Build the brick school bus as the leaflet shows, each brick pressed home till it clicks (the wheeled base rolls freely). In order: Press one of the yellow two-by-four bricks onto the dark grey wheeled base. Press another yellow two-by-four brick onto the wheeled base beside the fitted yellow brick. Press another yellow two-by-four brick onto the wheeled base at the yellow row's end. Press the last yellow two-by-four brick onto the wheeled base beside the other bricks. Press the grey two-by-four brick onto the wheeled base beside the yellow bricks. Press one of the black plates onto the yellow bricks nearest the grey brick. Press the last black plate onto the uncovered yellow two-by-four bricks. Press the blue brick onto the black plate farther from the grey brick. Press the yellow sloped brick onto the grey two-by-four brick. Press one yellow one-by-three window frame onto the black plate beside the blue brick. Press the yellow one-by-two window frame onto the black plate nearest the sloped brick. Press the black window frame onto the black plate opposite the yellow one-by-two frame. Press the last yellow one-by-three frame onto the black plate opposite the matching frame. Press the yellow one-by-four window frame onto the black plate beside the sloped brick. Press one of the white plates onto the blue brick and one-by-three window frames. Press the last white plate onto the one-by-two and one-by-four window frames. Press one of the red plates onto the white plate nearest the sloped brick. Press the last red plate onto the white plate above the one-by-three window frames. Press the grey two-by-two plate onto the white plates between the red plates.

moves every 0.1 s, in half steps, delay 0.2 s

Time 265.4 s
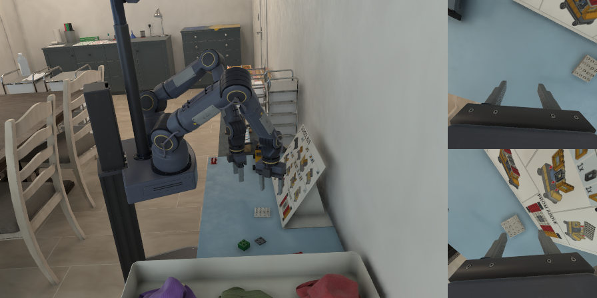C524 R533690560500600501587501450066e503568526 L504696605500600500525500403067e481573647

R508516387498462499500 L549516395498528499500
R512516392500462500500 L549516399498528499500
R514520389500462500500 L550520398498528499500
R519522393500462500500 L544526406498524499500
R522526392498462499500 L540534418498522499500
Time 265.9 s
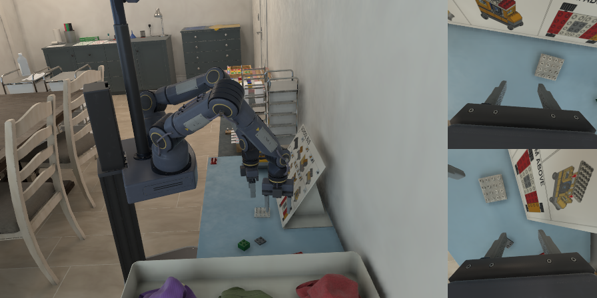C524 R536694531499600501598501482066e495573509 L516700578500600500501500400067e486589632

R522528395498462499500e481558449 L526536447500514497500
R523532398498462499500 L513536472500508497500
R521536407500466500500 L504522491
R521538427498472499500 L501508498
R513538452498482499500
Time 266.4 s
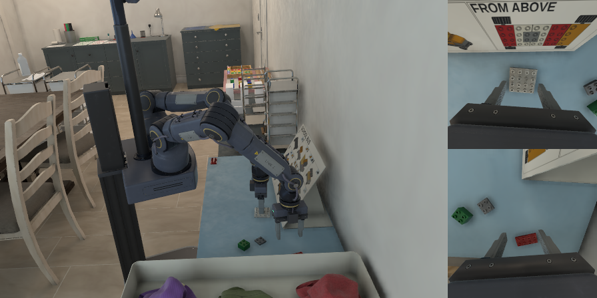C524 R542701506499600500599501511066e489585496 L524708563500600500488500401067e485608618

R506532475500490497500 L498498503
R500520493
hold
R499498502
hold
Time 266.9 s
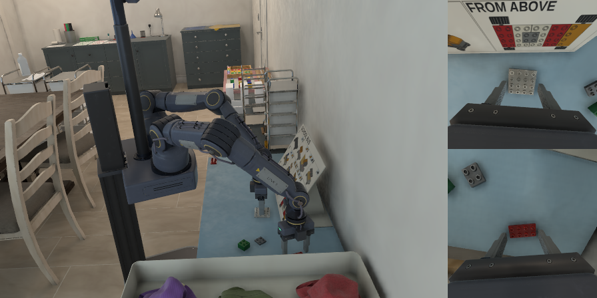C524 R545710495500600500597500526066e489596492 L524710563500600500487500401067e485609618

hold
hold
R498496503
R496496505 L498498503
hold
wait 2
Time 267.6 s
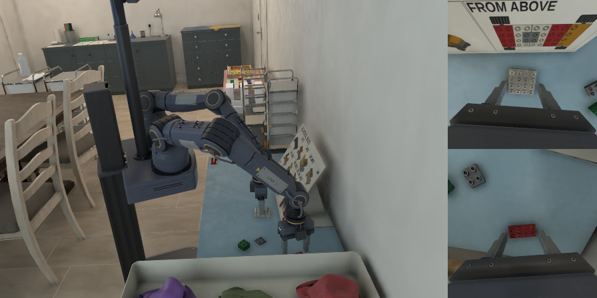C524 R545710495500600500597500526066e489595492 L524710563500600500487500401067e485609618

L499508502
L499518502
L498520503
L496512502
hold
hold
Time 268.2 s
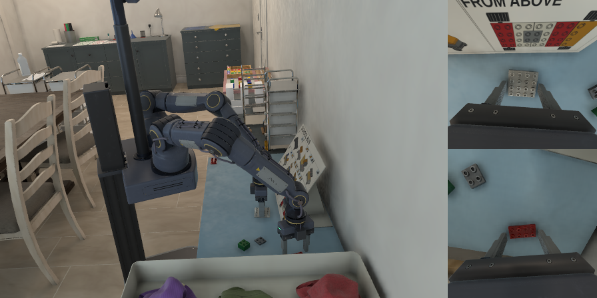C524 R545710495500600500597500526066e489595492 L524712563500600500487500401067e485611617

L499498502500500500480
hold
hold
L497498500
hold
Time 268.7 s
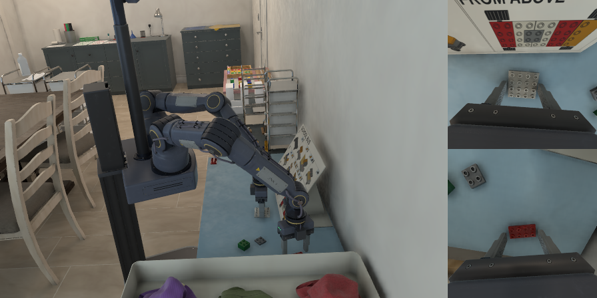C524 R545710495500600500597500526066e489595492 L524713564500600500487500401067e485612617

hold
hold
hold
L498482503
L498464513500496500500
L504448542500484500500
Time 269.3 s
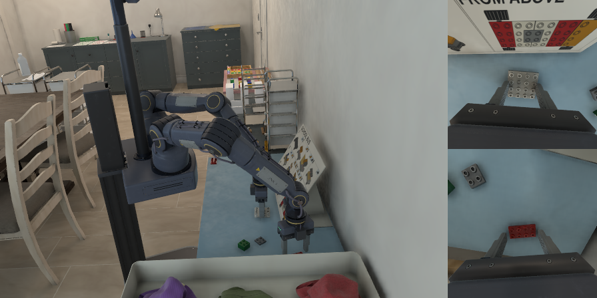C524 R545710495500600500597500526066e489595492 L524713563500600500487500401057e485612617

L506446574500472500500e516434563
L508450598500464500500e517432579
L508460608500460500500
L509466610500458500500
L509468610500458500500
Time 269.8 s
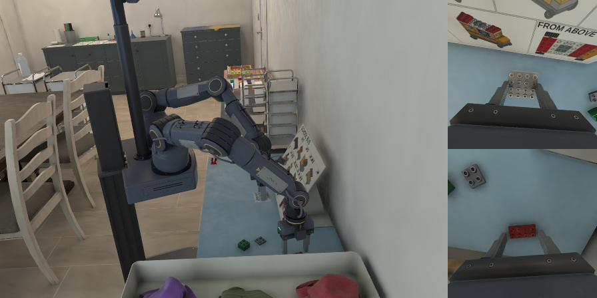C524 R545710495500600500597500526066e489595492 L525702576500600500504500400057e488598629

L507470609500460503500
L509472610502460501500
L510474609500460500500
L509474610500458500500e488468571
L508476607500458500500e487474569
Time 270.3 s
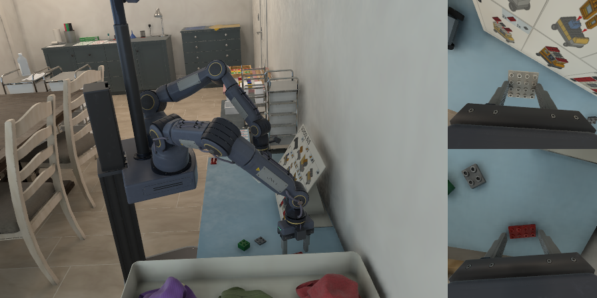C524 R545710495500600500597500526066e489595492 L528694607500600500543500410057e487585647

L510476609500458500500
L510476609500460500500
L507476612502460501500
L508476607502460501500
L510476609500460500500
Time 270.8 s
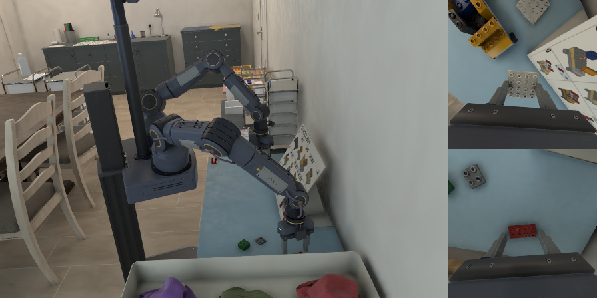C524 R545710495500600500597500526066e489595492 L531688634500600500572500431057e483577665

L510478609500458500500
L509480610501458498500
L510482609501458498500e481500550
L508486608500460500500
L508494605500462500500
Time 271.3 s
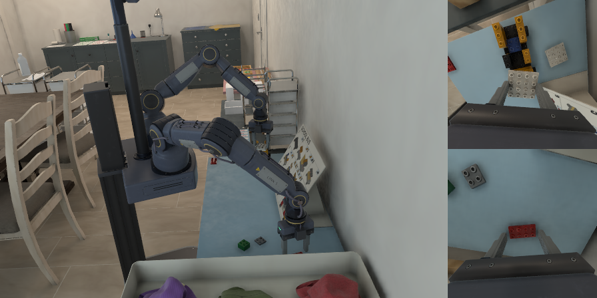C524 R545710495500600500597500526066e489595492 L534683662500600500592500462057e478573677

L506504594500466500500
L504516565500476500500
L502526538501486498500
L499520514
hold
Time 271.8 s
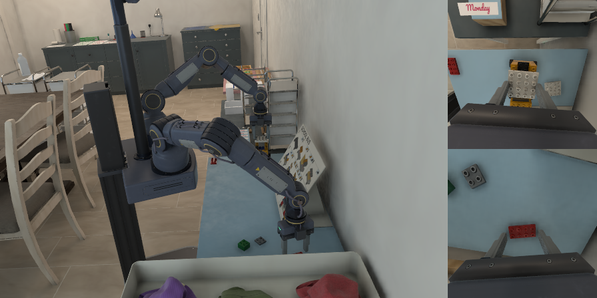C524 R545710495500600500597500526066e489596492 L536684684500600500599500489057e475576688

L497498500500500500500
hold
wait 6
L499504502
L500508503
L499510504500502500500
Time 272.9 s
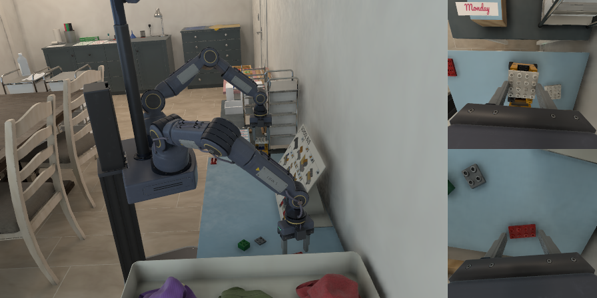C524 R545710495500600500597500526066e489596492 L536686685500600500600500490057e475577688

L499508502
hold
L500502500
L497500500
L494500501
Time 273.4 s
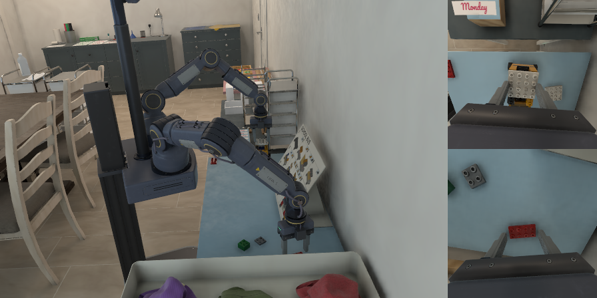C524 R545710495500600500597500526066e489596492 L537688685500600500599500489057e476579688

L496500502
hold
hold
L499500502
L499504502
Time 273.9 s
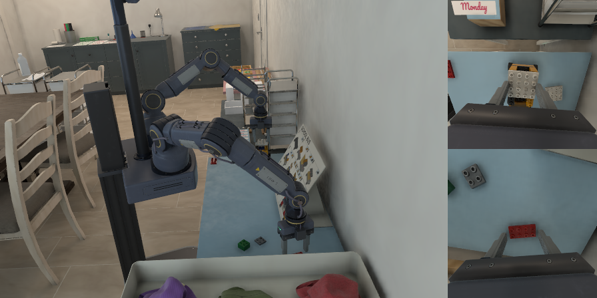C524 R545710495500600500597500526066e489596492 L536688685500600500599500489057e476579688

L499510502
L497514500
L498518499
L498520499
L497520500
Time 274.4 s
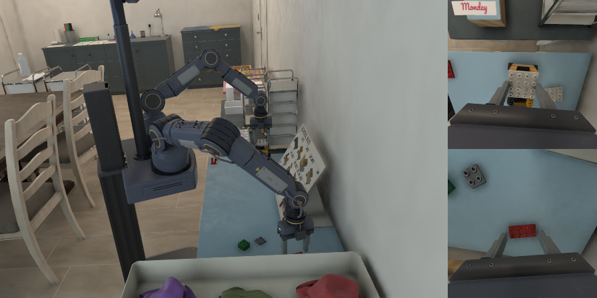C524 R545710495500600500597500526066e489596492 L536689685500600501599500490057e477579688

L497524500
L497526500
hold
hold
hold
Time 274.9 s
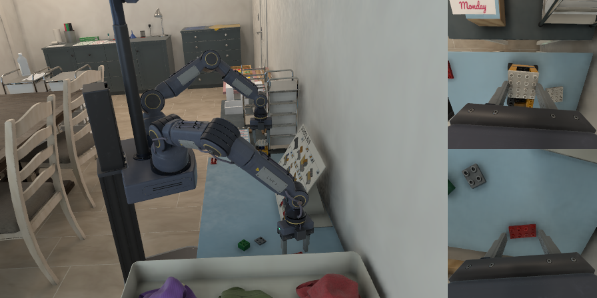C524 R545710495500600500597500526066e489596492 L536690685500600501599500490057e477580688

L498512499
L498502499500500500510
L498500499500500500507
hold
L497500500
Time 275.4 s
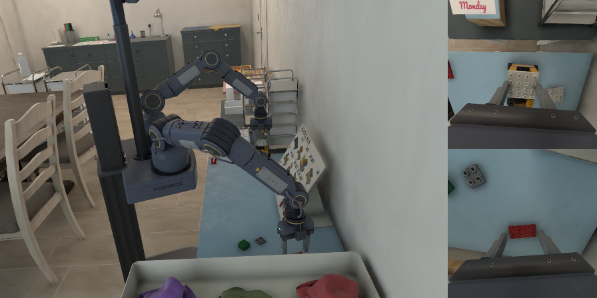C524 R545710495500600500597500526066e489596492 L536690685500600501599500490057e477580688

L497498500
hold
hold
hold
hold
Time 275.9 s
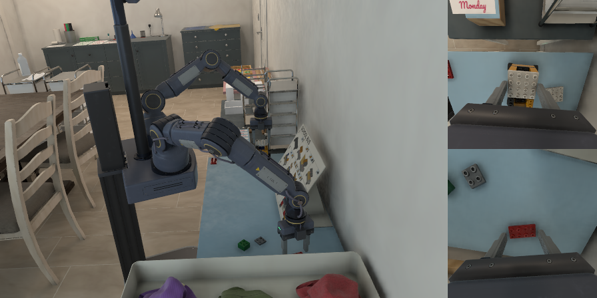C524 R545710495500600500597500526066e489595492 L536690685500600501599500490064e477580688

L499484502
L501470498500504500500
L510462493500514500500
L521468485500526500500
L527480483501534498500
L530492480501536498500
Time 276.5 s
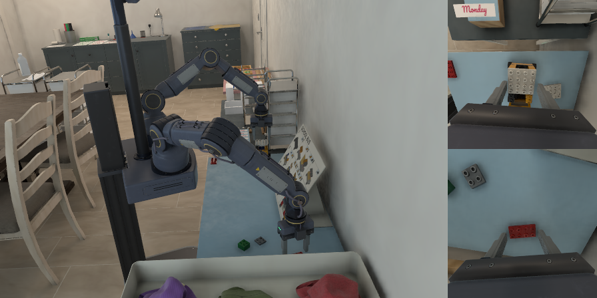C524 R545709495500600500597500526066e489595492 L537685684500600501599500486064e476577687

L530498480503538500500
L533502479503538500500
L531506478501538498500
L530508480501536498500
L527510480501536498500e518534493
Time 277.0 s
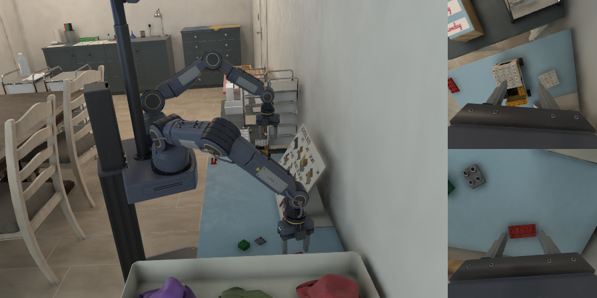C524 R545710495500600500597500526066e489596492 L546683679501600502589500455064e479581684

L528514478501538498500
L527518480501538498500
L527522480501538498500
L525524479501536498500
L524528480501536498500
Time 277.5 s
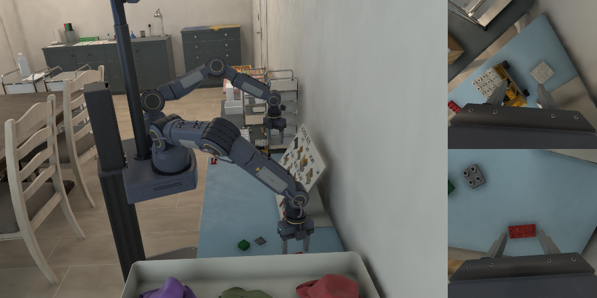C524 R545710495500600500597500526066e489595492 L554686673502600503570500428064e484589682

L524532478500538497500
L522534477500538497500
L521536478500538497500
L521540478501538498500
L523550479501536496500
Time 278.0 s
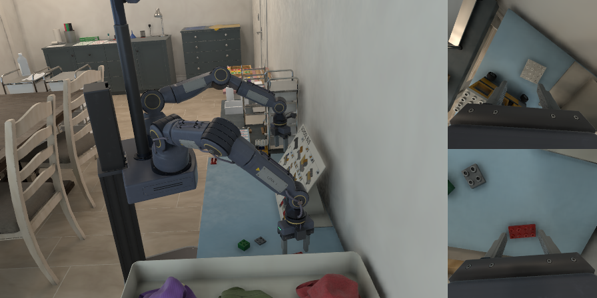C524 R545710495500600500597500526066e489595492 L560694668504600502543500410064e488600677

L520556480501534496500
L514552488500524497500
L506540492500514500500
L501522498
hold
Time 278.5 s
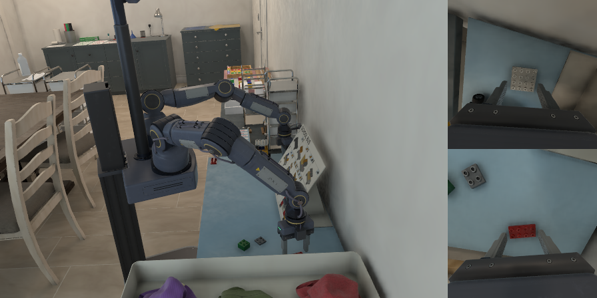C524 R545710495500600500597500526066e489595492 L566706663507600501514500401064e491614671

hold
hold
L497510500
L497520500
L497520500
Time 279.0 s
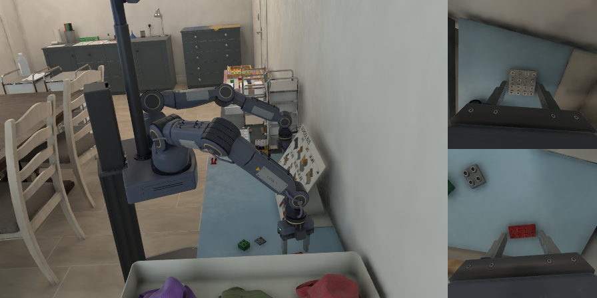C524 R545710495500600500597500526066e489595492 L566709662506600501512500401064e492618670

L496510502
L496504502
hold
hold
L497498500501500498482
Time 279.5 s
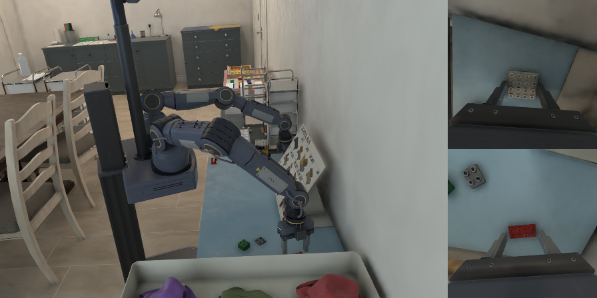C524 R545710495500600500597500526066e489595492 L566713662506600501512500401064e492621669

hold
hold
hold
hold
hold
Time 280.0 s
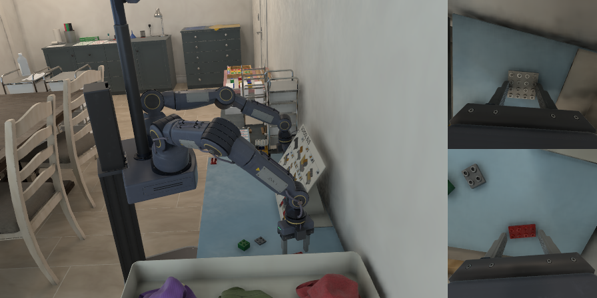C524 R545710495500600500597500526066e489595492 L566713662507600501512501401057e492621669

L496480502
L494460501498494499500
L489436505498482499500
L481430506499470502500
L475432507499462502500
L472440507500460500500e490440520
L472448507500460500500e487444515
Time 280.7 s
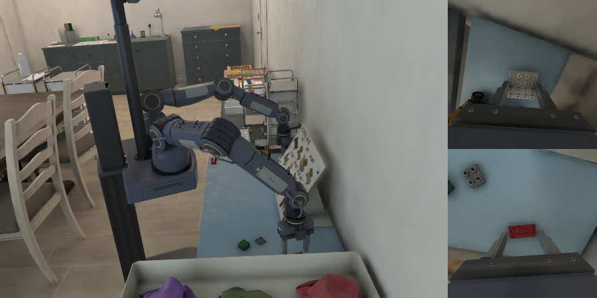C524 R545710495500600500597500526066e489595492 L565703663507600502523500403057e491609673

L471454509500460500500e487450511
L470456508500458500500
L470460508500460500500
L468464506499460502500
L464470508499460502500
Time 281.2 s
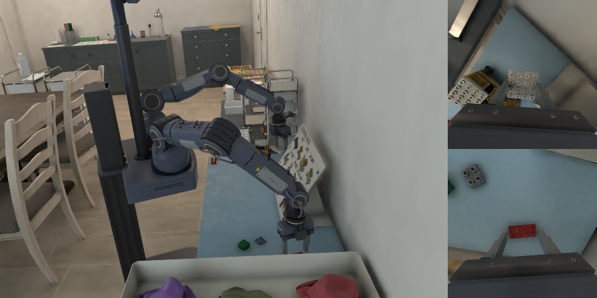C524 R545710495500600500597500526066e489596492 L558690665506600504556500417057e487593677

L462474507500460500500
L461478509502458501500
L460482508500460500500
L458486507500460500500
L457488508500460500500
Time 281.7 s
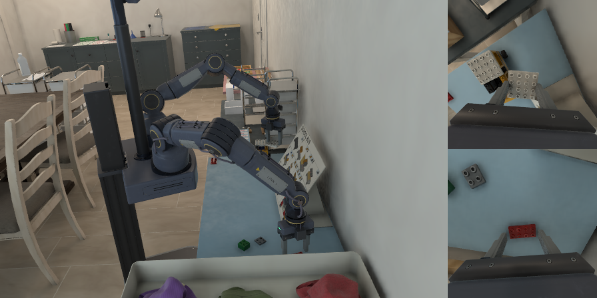C524 R545710495500600500597500526066e489595492 L550683666504600506582500442057e482582677

L455494507499458502500
L457502508499460502500
L457508508500462500500
L466518505502472501500
L478526503502482501500
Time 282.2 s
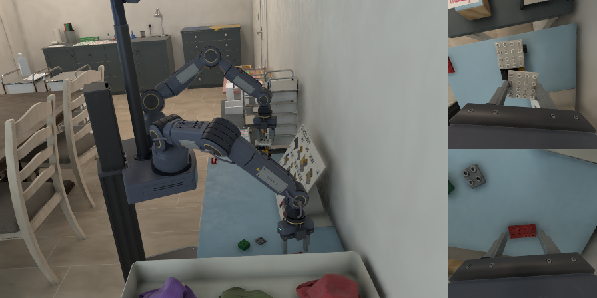C524 R545710495500600500597500526066e489596492 L540681668501600507596500472057e478573676

L489520502500492500500
hold
hold
hold
hold
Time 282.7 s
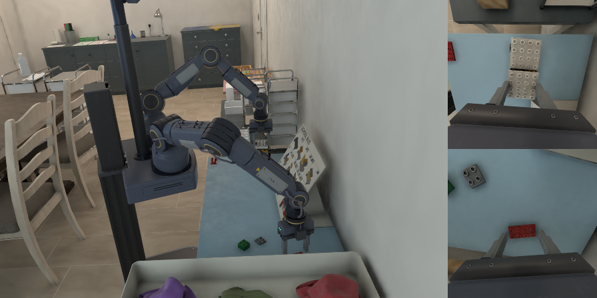C524 R545710495500600500597500526066e489596492 L535685669500600507599501490057e478573675

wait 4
R499508502 L499506502e505510506
R500518500 L499514502500498500500
R499520502 L498514503
R499512502500500500479 L499508502500500500500
R497504500 L498504503
L498502503
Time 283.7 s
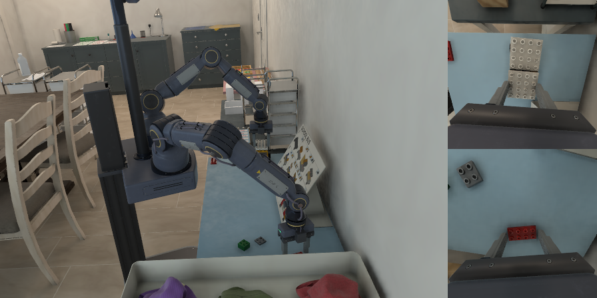C524 R545713495500600500597500526066e490598492 L535687669500600507600501491057e479575676

L499502504
hold
hold
L494500501
L497500500
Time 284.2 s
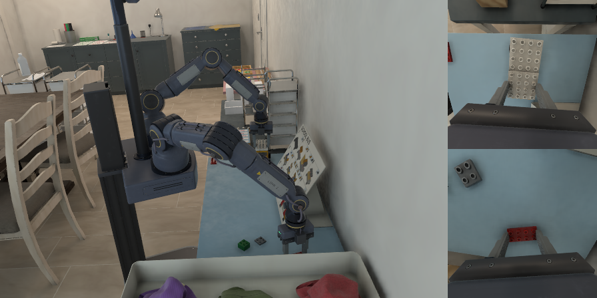C524 R545713495500600500597500526057e490598492 L535688669499600507600501490057e479575676

hold
hold
hold
L497506500
L497512500
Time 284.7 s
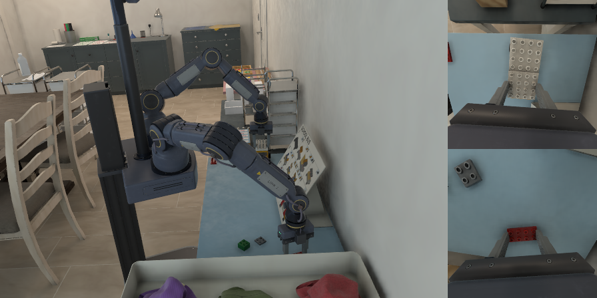C524 R545713495500600500597500526057e490598492 L535688669500600507600501490057e479575676

L496516502
L498520503
L498526503
L497528500
L497528500
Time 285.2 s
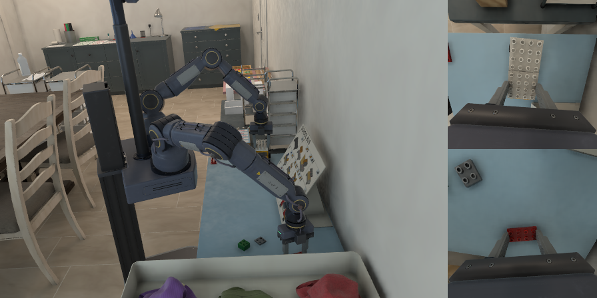C524 R545713495500600500597500526057e490599492 L535689669500600507600501490057e480576676

L497530500
L496534502
L496536502
hold
hold
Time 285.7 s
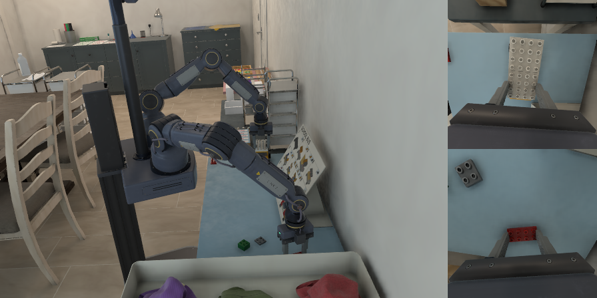C524 R545713495500600500597500526057e490599492 L535689669500600507600501490057e480577676

hold
hold
R503498502
hold
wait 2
L498518503
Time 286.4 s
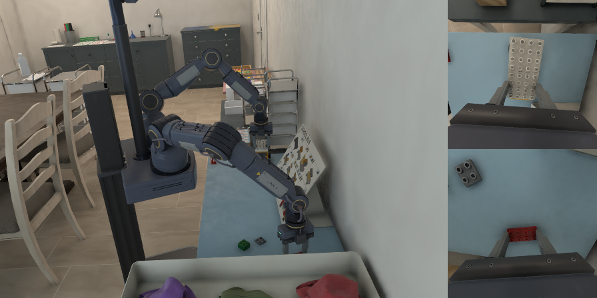C524 R545713495500600500597500526057e490599492 L535690669500600507600500490057e480577676

L498504503500500503510
R502498501 L498500503500500503507
hold
R497498500
hold
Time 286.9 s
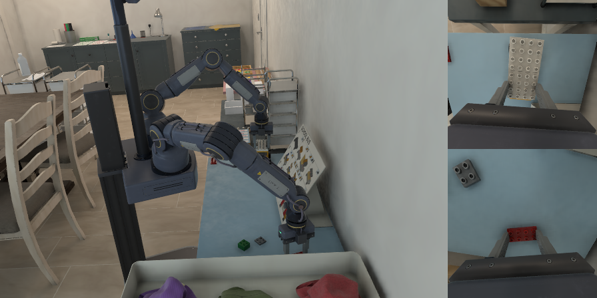C524 R546713495500600500597500526057e490599492 L535689669499600507599501490057e480576676

hold
L497498500
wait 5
L496502502
hold
hold
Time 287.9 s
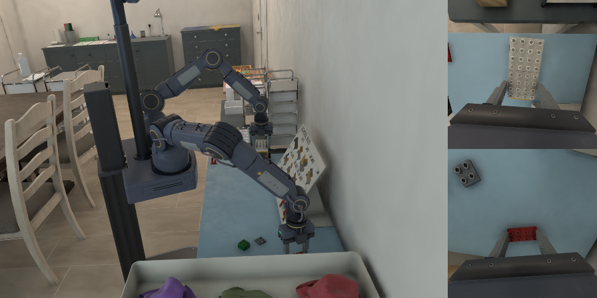C524 R546713495500600500597500526057e490599492 L535690669499600507599502490064e480576676

hold
hold
Le500510517
Le496514532
Le495518538
Le497514528
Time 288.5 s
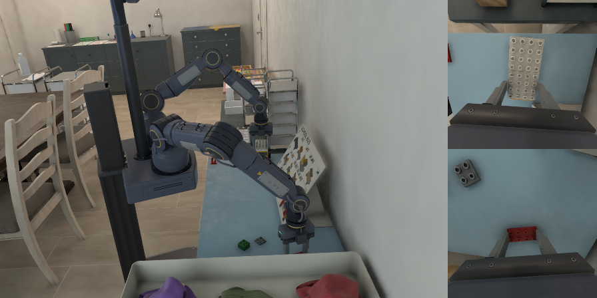C524 R546713495500600500597500526057e490599492 L535690669499600508599502490064e480577677

hold
hold
hold
hold
R496482505 L496482502
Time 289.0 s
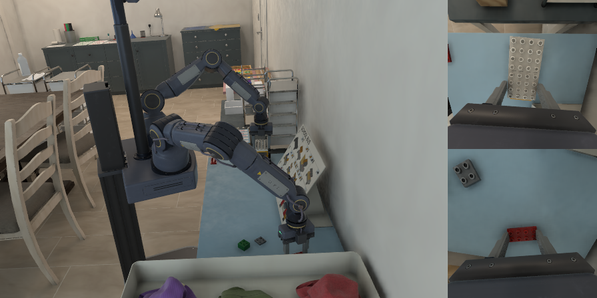C524 R546713495500600500597500526057e490599492 L535690669499600507599502490064e479579683

R495464514 L493468502500502500500
R487446538500502500500 L481462506498512499500
R478444568500504500500 L465472511498524499500
R473448592500504500500e503440527 L451484516498532499500
R472454603500506500500e508446533 L444496516497536500500
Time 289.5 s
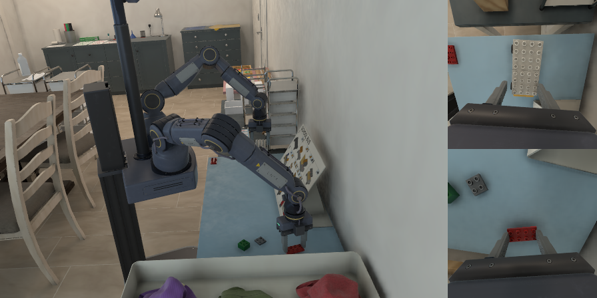C524 R545708498500600500597500525057e489593493 L533685670500600507599501487064e477575683

R473462604502506501500e514454538 L443506518497538500500
R475466608502506501500e520458544 L443510518499540502500
R477470610499506502500e524466545 L443512518499538502500
R480472612500508500500 L441514516497538500500
R482474613500508500500 L441516519497538500500
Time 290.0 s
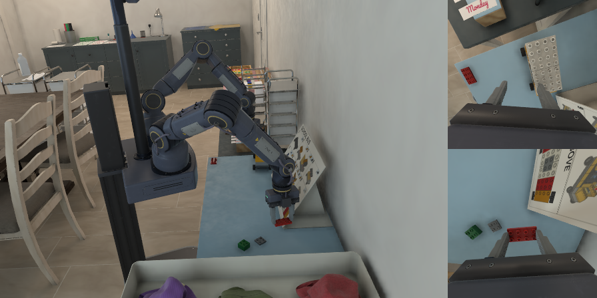C524 R538696526500600500598500520057e492578502 L519685674502600505589501453064e469569691

R486476611500508500500 L441518519499538502500
R489478613500506500500 L441518519499538502500e478502531
R491480615502506501500 L441518516499538502500e478502531
R494480614502506501500 L443520518500538500500
R495482615500508500500 L441522516499540502500
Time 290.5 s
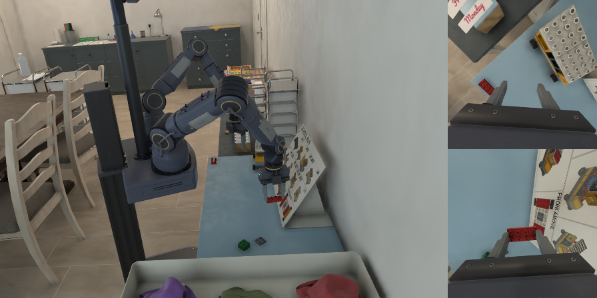C524 R535690554500600500599500514057e499572515 L505689679502600503568501427064e462567698

R496482614501508498500e534506565 L443522518499538502500
R495484615501508498500e534510565 L441522516499538502500
R496484614500506500500 L441524516499538502500
R499484613500506500500 L440526518499538502500
R499486613502506501500 L443528518499538502500
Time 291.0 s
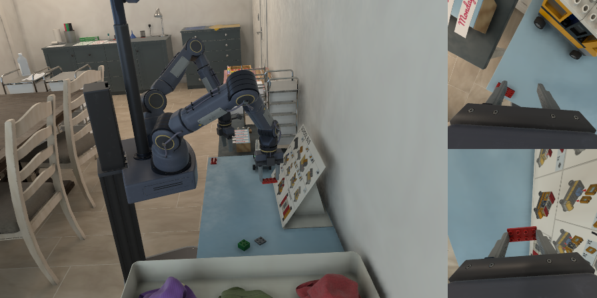C524 R534686584500600500600500507057e508572531 L490695683502600501539500408064e458568703

R500486616503508500500 L441530516499540502500
R497486612501508498500 L444536516499538502500
R499486613501508498500e517524582 L447542516500536503500e508528516
R501486614500506500500e514528582 L460542511500526503500
R500488612500506500500e510530584 L476536505500514500500
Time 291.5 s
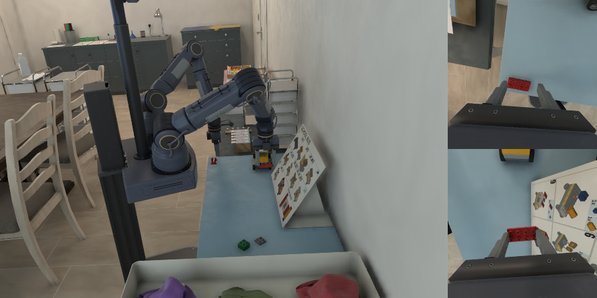C524 R534682613500600500600500501057e514575552 L476703688501600500506500400064e456571707

R500488612501506498500e505528588 L492522501
R501490614501508498500e500532592
R501492614500508500500e494536592
R501496610500506500500e489540593
R499502603501506498500e487544589
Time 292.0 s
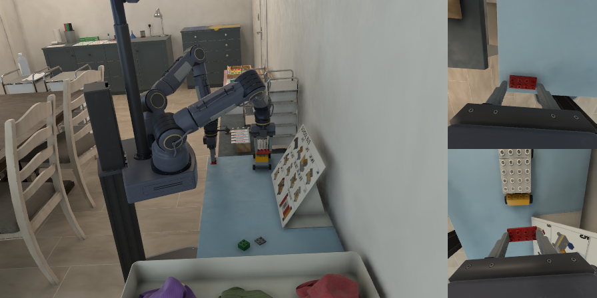C524 R534680642500600500600500495057e516582574 L472710689501600499496499400064e458577710

R500510592501506498500
R500522564
R501526536503502500500
R500518510
hold
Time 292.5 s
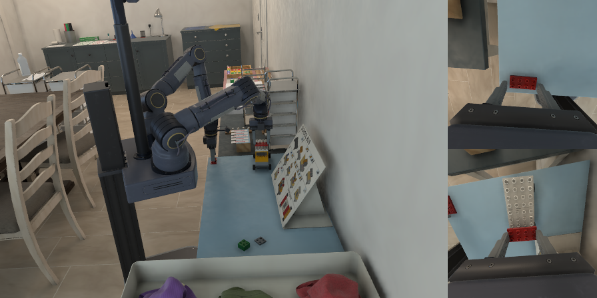C524 R534683665500600500600500490057e513593595 L472710689501600500497500400064e458577710

hold
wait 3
R498498496 L498498496
R498498493 L499498494
hold
R498500496
